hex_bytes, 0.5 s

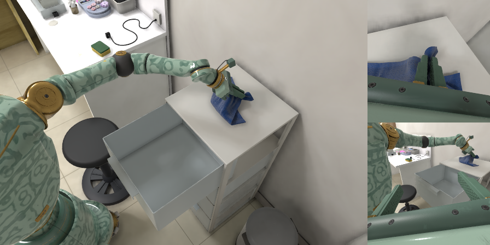R -231 681 140, 7 8 99, 97 -22 -5, 110. L 223 792 731, 80 60 2, 2 1 -100, 7. Camera 1738, 0 80 60, 100 0 0

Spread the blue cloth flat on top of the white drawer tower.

8008008018018008000008CF80358A7C387382DED3
